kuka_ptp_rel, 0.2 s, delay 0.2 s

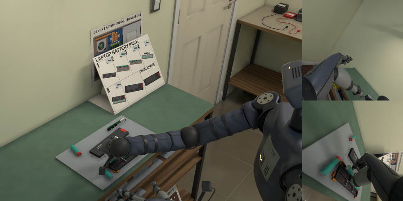R joints 57 2 -39 57 -15 -110 42, 650 -213 50, -33 -43 -84, 79 -61 0, 4, tips 15 34 124, 16 61 125, 7 45 63, -10 42 56, -22 42 51. L joints 20 17 9 133 35 -63 70, 550 205 315, 59 -79 -17, -80 -55 -23, 96, tips 15 12 123, 21 -106 124, 4 -106 125, -13 -107 122, -28 -104 102. Torso joints 630. Camera 554 959 1113, -2 -83 -55, -100 -1 7

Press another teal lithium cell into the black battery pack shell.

R: PTP_REL {A1 -0.51, A2 0.13, A3 -0.02, A4 0.11, A5 -0.08, A6 0.30, A7 0.26}
R: GRIP(0.0)
